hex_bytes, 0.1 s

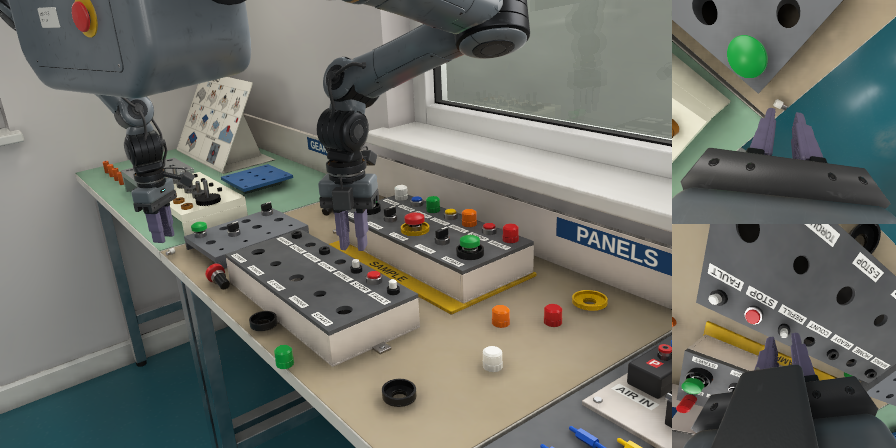R -16 479 1096, 0 100 0, -96 0 30, 22. L -454 551 1401, 1 100 0, -36 1 -93, 26. Base. Camera 601, -4 37 93, 100 10 0

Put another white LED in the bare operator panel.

800800800800800800C2C7F282981A8007FF71BB9B800800800
